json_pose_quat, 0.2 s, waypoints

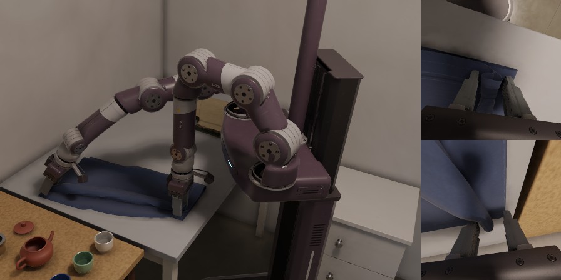R 713 -128 811, 47 -14 -87, 44 89 9, 41. L 288 8 804, 1 -1 -100, 48 88 0, 41. Base. Camera 439 1177 1767, -17 -84 -51, -99 16 6
{"right": {"position": [0.713, -0.128, 0.811], "rotation": [0.252, 0.231, 0.940, -0.013], "gripper": 0.041}, "left": {"position": [0.288, 0.008, 0.804], "rotation": [0.003, 0.250, 0.968, -0.002], "gripper": 0.041}, "base": [0.000, 0.000, 0.000]}

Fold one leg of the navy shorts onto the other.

{"right": {"position": [0.717, -0.121, 0.810], "rotation": [0.255, 0.228, 0.940, 0.009]}, "left": {"position": [0.293, 0.015, 0.804], "rotation": [0.003, 0.250, 0.968, -0.003]}}
